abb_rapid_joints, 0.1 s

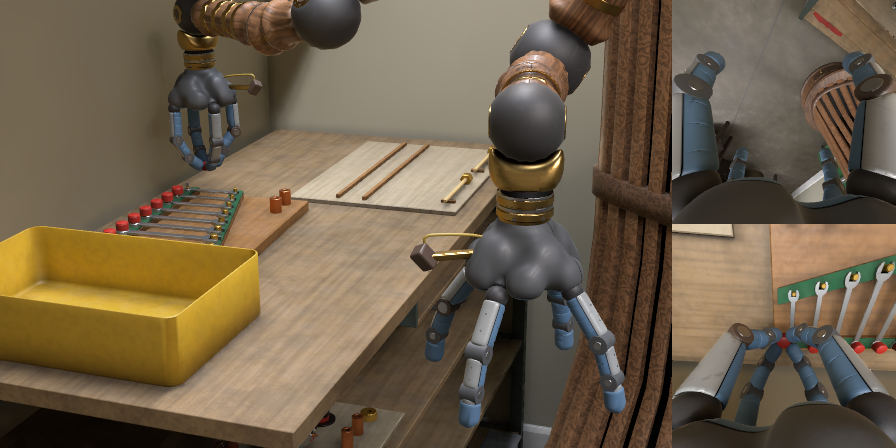R joints 9 41 79 80 -41 -90 -85, 438 -736 97, -1 1 -100, 100 1 -1, 17, tips 0 -18 179, 17 0 179, 1 18 178, -19 0 179. L joints -70 37 113 114 -33 -96 64, 477 328 105, 0 0 -100, 44 -90 0, 195, tips 0 110 179, 110 0 179, 0 -110 179, -110 0 179. Torso joints 590. Base. Camera 1157 1236 653, -43 -85 -32, -89 46 -2
T_ROB_R: MoveAbsJ [9.0,41.4,79.4,80.2,-40.9,-90.1,-85.0], vmax, fine, tool0;
T_ROB_R: g_MoveTo 16.6;
T_ROB_R: Set_thumb [0.0,-17.9,178.6];
T_ROB_R: Set_index [17.5,0.1,179.1];
T_ROB_R: Set_middle [0.5,18.2,178.4];
T_ROB_R: Set_ring [-18.6,0.1,179.1];
T_ROB_L: MoveAbsJ [-69.7,36.6,113.2,113.7,-33.3,-96.4,63.7], vmax, fine, tool0;
T_ROB_L: g_MoveTo 195.4;
T_ROB_L: Set_thumb [0.0,109.7,178.8];
T_ROB_L: Set_index [109.8,0.0,178.8];
T_ROB_L: Set_middle [0.0,-109.8,178.8];
T_ROB_L: Set_ring [-109.8,0.0,178.8];
Set_torso [589.7];
Set_base [0.0,0.0,0.0];

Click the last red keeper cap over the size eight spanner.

T_ROB_R: MoveAbsJ [11.7,43.3,77.7,74.2,-42.1,-86.6,-82.4], vmax, fine, tool0;
T_ROB_R: g_MoveTo 1.7;
T_ROB_R: Set_thumb [0.0,-12.2,175.1];
T_ROB_R: Set_index [7.5,-0.7,173.2];
T_ROB_R: Set_middle [1.3,10.2,174.4];
T_ROB_R: Set_ring [-8.4,0.3,173.7];
T_ROB_L: MoveAbsJ [-69.7,36.6,113.3,113.7,-33.3,-96.3,63.7], vmax, fine, tool0;
Set_base [0.0,-0.1,0.0];
